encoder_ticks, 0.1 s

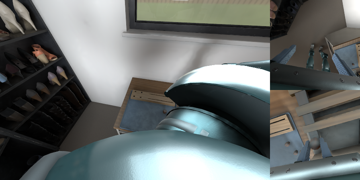R joints 65 129 -106 97 -76 53 19, 60 -648 207, 0 0 -100, -85 -53 0, 28. L joints 122 28 -108 73 117 -96 42, 527 169 495, 0 0 -100, 0 -100 0, 110. Torso joints 484. Base. Head -42 47. Camera 89 -53 672, 51 -46 -73, -67 -74 0
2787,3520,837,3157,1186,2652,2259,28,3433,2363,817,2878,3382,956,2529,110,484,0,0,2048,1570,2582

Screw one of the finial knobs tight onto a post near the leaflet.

2749,3513,845,3156,1215,2633,2584,0,3434,2361,818,2875,3383,953,2528,110,483,0,0,2048,1570,2582
